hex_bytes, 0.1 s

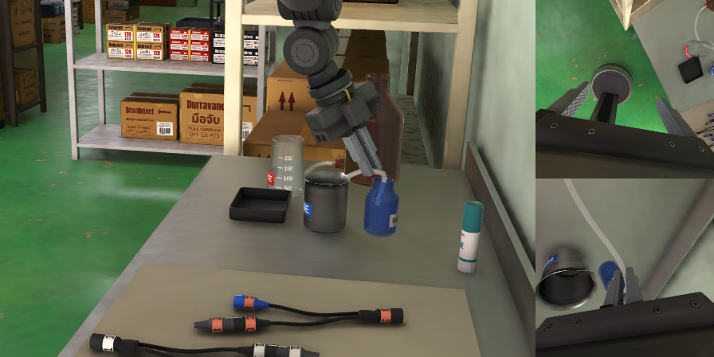R 171 336 1160, 48 88 -3, 77 -40 50, 7. L -220 77 1435, 0 100 0, 60 0 -80, 110. Camera 429, 1 30 95, 100 -3 0

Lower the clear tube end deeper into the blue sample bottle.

7F77FE7F47F480F7DCF62800800800800800800000
